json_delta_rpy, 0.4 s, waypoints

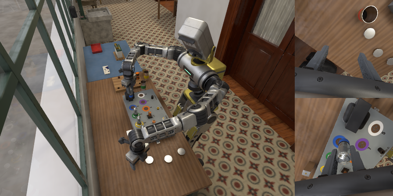R 463 -161 201, -1 -1 -100, -81 -58 1, 27. L 592 363 193, 0 0 -100, -90 -44 0, 68. Base. Camera 697 768 1020, -27 -68 -69, -92 38 -2

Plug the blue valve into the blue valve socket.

{"right": {"position": {"x": 3.5, "y": 33.4, "z": -45.6}, "rotation": {"roll": 0.0, "pitch": -0.3, "yaw": -8.4}, "grip": 0.00}, "left": {"position": {"x": -0.1, "y": -0.1, "z": 0.1}}}
